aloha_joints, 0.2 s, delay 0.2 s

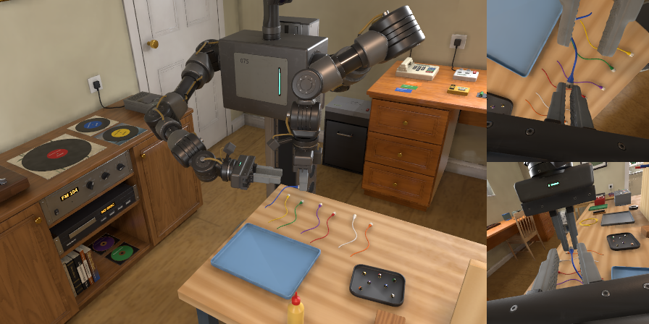R joints 70 -2 -80 68 -25 35 -122, 482 257 974, -34 94 -6, 94 34 0, 28. L joints -46 141 40 121 -57 19 -88, 457 327 953, 0 0 -100, -94 -34 0, 9. Torso joints 661. Camera 1314 716 1581, -71 -49 -51, -54 84 -5
[-0.798, 2.460, 0.691, 2.106, -1.000, 0.334, -1.533, 0.08, 1.214, -0.040, -1.398, 1.188, -0.429, 0.617, -2.123, 0.25, 0.661]

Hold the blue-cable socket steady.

[-0.799, 2.459, 0.690, 2.105, -1.000, 0.333, -1.533, 0.00, 1.193, -0.100, -1.433, 1.102, -0.410, 0.646, -2.157, 0.21, 0.661]
